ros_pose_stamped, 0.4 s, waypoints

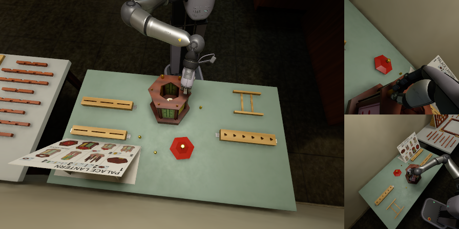R 554 -150 232, 1 0 -100, 91 -42 1, 3, tips 13 31 105, 20 45 105, 6 48 104, -9 34 53. Base. Camera 902 -283 865, -35 6 -93, 15 99 1
pose: {position: {x: 0.5541, y: -0.1502, z: 0.2324}, orientation: {x: 0.842, y: 0.539, z: 0.006, w: 0.004}}
gripper: {position: 0.0026}
thumb: {thumb_x: 0.0126, thumb_y: 0.0311, thumb_z: 0.1046}
index: {index_x: 0.0198, index_y: 0.0447, index_z: 0.1053}
middle: {middle_x: 0.0056, middle_y: 0.0478, middle_z: 0.1044}
ring: {ring_x: -0.0087, ring_y: 0.0340, ring_z: 0.0527}
base: {forward: 0.0000, left: 0.0000, turn_left: 0.000}

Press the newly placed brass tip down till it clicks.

pose: {position: {x: 0.5539, y: -0.1506, z: 0.2326}, orientation: {x: 0.842, y: 0.539, z: -0.003, w: -0.002}}
gripper: {position: 0.0000}
thumb: {thumb_x: 0.0127, thumb_y: 0.0330, thumb_z: 0.1041}
index: {index_x: 0.0198, index_y: 0.0437, index_z: 0.1053}
middle: {middle_x: 0.0056, middle_y: 0.0461, middle_z: 0.1047}
ring: {ring_x: -0.0087, ring_y: 0.0340, ring_z: 0.0532}
base: {forward: 0.0000, left: 0.0001, turn_left: 0.000}
